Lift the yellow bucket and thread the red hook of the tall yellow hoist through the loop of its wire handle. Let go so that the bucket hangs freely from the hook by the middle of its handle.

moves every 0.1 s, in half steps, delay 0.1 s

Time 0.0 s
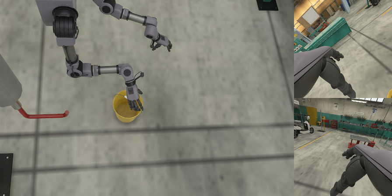C568 R545932411547587486497486401096t515488623i526605624m505606625r484606622l460602603e442904447 L583950518500600500400500492096t515512623i526395624m505394625r484394622l460398603e485879549

hold
B500501499
B500503495
B501506489
B501509483
B502512478
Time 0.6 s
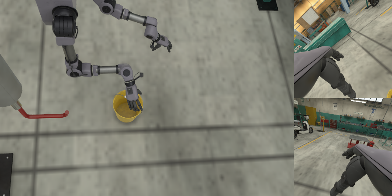C568 R542932409547587485494486401096t515488623i526605624m505606625r484606622l460602603e440904449 L583950515500600500400500495096t515512623i526395624m505394625r484394622l460398603e486879549

B502515472
B503517467
B503520462
B503523458
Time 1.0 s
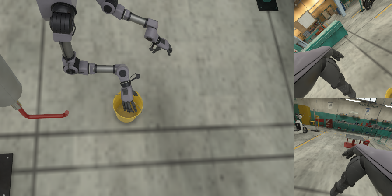C568 R533932406545587481486486402096t515488623i526605624m505606625r484606622l460602603e434904455 L583950508500600500400500503096t515512623i526395624m505394625r484394622l460398603e490879550

B504526452
B505528448
B505530444
B505531441
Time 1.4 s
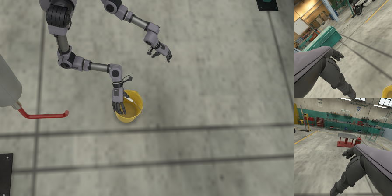C568 R517932402542587475471487405096t515488623i526605624m505606625r484606622l460602603e426904466 L581950496500600500402500518096t515512623i526395624m505394625r484394622l460398603e496879551

B506534436
B506536433
B507538429
B507540425
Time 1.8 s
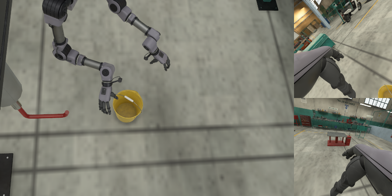C568 R492932402535587466451487414096t515488623i526605624m505606625r484606622l460602603e418904482 L575950479500600500408500540096t515512623i526395624m505394625r484394622l460398603e504879551

B508541422
B508542420
B508544418
B508544418
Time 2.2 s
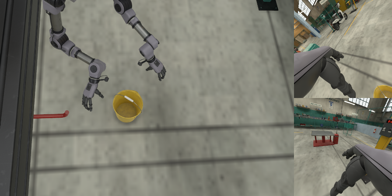C568 R468932406527587460434487426096t515488623i526605624m505606625r484606622l460602603e413904503 L566950463500600500419500558096t515512623i526395624m505394625r484394622l460398603e513879549

B509544417
B509544417
B509545416
B508545416
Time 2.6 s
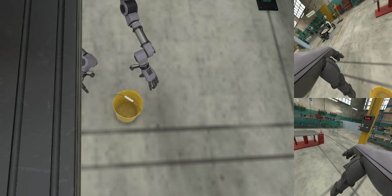C568 R442932418516587454417487446096t515488623i526605624m505606625r484606622l460602603e413904526 L552950448500600500436500577096t515512623i526395624m505394625r484394622l460398603e522879545

B508545416
B509544415
B509544417
B509544417
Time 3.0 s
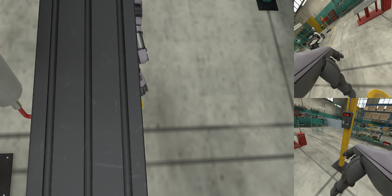C568 R419932436504587451406487469096t515488623i526605624m505606625r484606622l460602603e419904548 L533950437500600500458500591096t515512623i526395624m505394625r484394622l460398603e530879538

B508542420
B508542420
B507540425
B507540426
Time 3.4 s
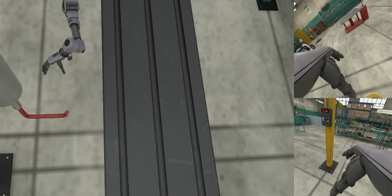C568 R402932461490587452401487496096t515488623i526605624m505606625r484606622l460602603e430904566 L511950431500600500484500599096t515512623i526395624m505394625r484394622l460398603e535879531

B507538430
B506536431
B506534435
B506533439
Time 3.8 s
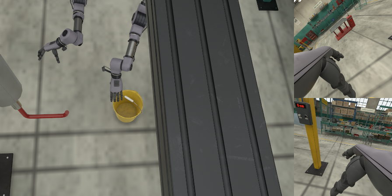C568 R394932480482587455402487514096t515488623i526605624m505606625r484606622l460602603e442904580 L496950431500600500503500600096t515512623i526395624m505394625r484394622l460398603e538879523

B505530445
B504528448
B504525453
B504523457
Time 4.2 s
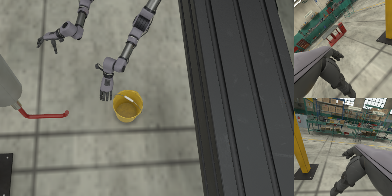C568 R390932498474587458406487530096t515488623i526605624m505606625r484606622l460602603e454904588 L483950433500600500520500598096t515512623i526395624m505394625r484394622l460398603e539879517

B503520462
B502517468
B502514473
B502511478
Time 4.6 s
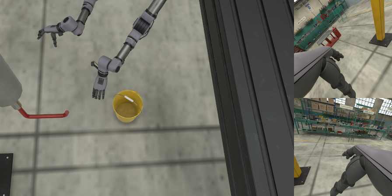C568 R389932510470587462410486540096t515488623i526605624m505606625r484606622l460602603e462904592 L474950435500600500530500595096t515512623i526395624m505394625r484394622l460398603e539879513

B501509483
B500506489
hold
hold
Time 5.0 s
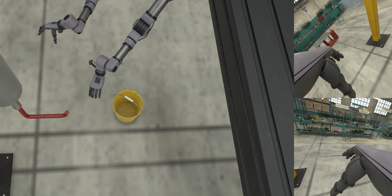C568 R389932516468587463412486545096t515488623i526605624m505606625r484606622l460602603e465904594 L470950436500600500535500594096t515512623i526395624m505394625r484394622l460398603e539879512

hold
R500502500 L500502500
R500508500e500508500 L500508500e500508500
R500514500e500516500 L500514500e500516500
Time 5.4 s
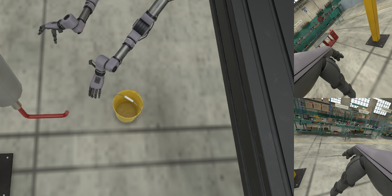C568 R389933515468587463412486545096t515488623i526605624m505606625r484606622l460602603e465904594 L470950436500600500535500594096t515512623i526395624m505394625r484394622l460398603e539880512

R500522500e500522500 L500522500e500524500
R500528500e500528500 L500528500e500528500
R500534500e500536500 L500534500e500536500
R500540500e500540500 L500540500e500540500
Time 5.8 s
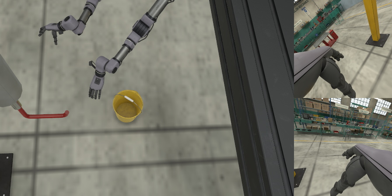C568 R389938515468587463412486545096t515488623i526605624m505606625r484606622l460602603e465911594 L470956436500600500535500594096t515512623i526395624m505394625r484394622l460398603e539886512

R500546500e502542501 L500546500e500538497
R500552500e502542501 L500552500e501536493
R500548500e502542501 L501546498e501538496
R500542500e500540500 L501542498e501540498
